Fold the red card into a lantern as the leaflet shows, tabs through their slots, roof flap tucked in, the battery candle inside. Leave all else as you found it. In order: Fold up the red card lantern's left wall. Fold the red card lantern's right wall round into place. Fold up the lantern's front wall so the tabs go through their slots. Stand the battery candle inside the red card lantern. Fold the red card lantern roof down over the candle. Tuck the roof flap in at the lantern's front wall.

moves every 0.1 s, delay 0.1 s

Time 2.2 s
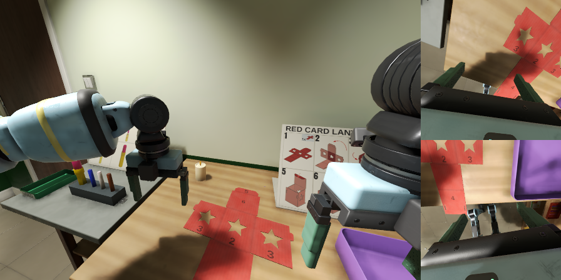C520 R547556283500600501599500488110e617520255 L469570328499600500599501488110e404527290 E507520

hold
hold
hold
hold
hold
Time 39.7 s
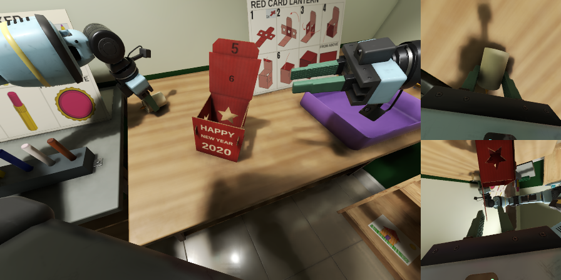C551 R540542319407529522480512403030e627549242 L449589360518597518570500429047e386532296 E514551

L498469501504513514500
L497474501506518520500
L498483502507521523500
L498491502507521524500
L497495503506521524500
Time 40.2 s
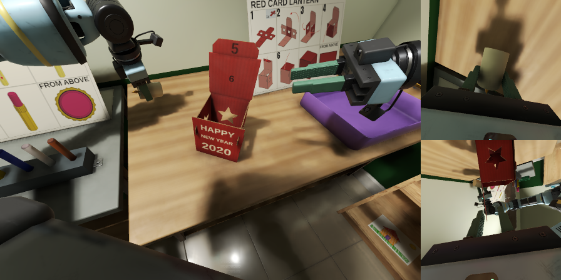C551 R540542319407529522480512403030e627549242 L447576361493596526542526413047e391523298 E514551

L498496504506521524500e516488506
L499497504507521524500e514487504
L500497503507521524500
L499498504507521524500
L500498505507521523500
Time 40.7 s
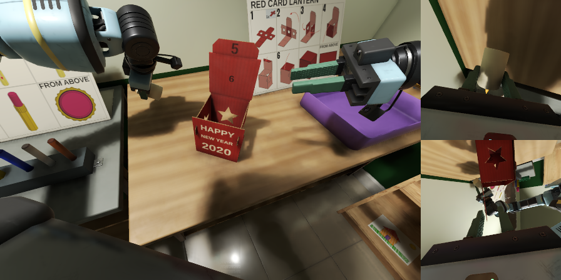C551 R540542319407529522480512403030e627549242 L447574363466582545489544411047e399518301 E514551

L501498504506521523500
L501498504506521524500e504503503
L502498504507522524500e501504502
L502499504507522523500e500508502
L503498504507521523500e497508501
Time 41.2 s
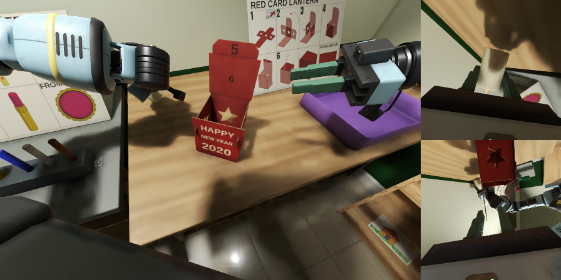C551 R540542319407529522480512403030e627549242 L447573366458557570437537432047e402518302 E514551

L503499504507521524500e496512501
L504499504507521524500e491512499
L504501503506520523500e488515498
L504505503505517519500e490517499
L504510502504514514500e491518498
